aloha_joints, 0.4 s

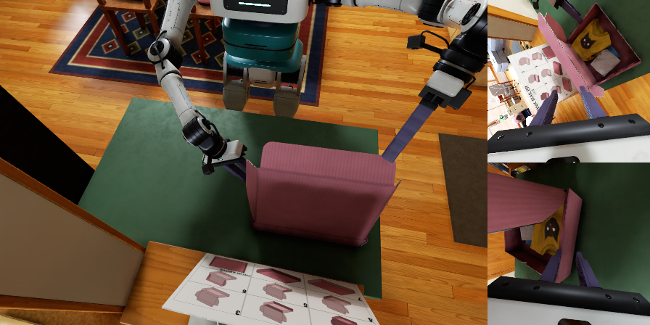R joints 74 4 -75 45 -84 67 32, 594 75 76, 0 55 -83, 3 -83 -55, 36. L joints 110 58 -82 66 102 -81 -107, 627 391 389, 54 -29 -79, -70 37 -61, 56. Torso joints 328. Base. Camera 986 180 903, -46 -15 -87, -22 97 -5
[1.923, 1.004, -1.439, 1.161, 1.777, -1.411, -1.860, 0.44, 1.285, 0.069, -1.310, 0.787, -1.465, 1.178, 0.556, 0.28, 0.328, 0.000, 0.000, 0.000]

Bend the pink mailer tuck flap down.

[1.892, 0.957, -1.444, 0.876, 1.858, -1.459, -2.210, 0.44, 1.321, 0.158, -1.309, 0.930, -1.477, 1.186, 0.685, 0.35, 0.328, 0.000, 0.000, 0.000]
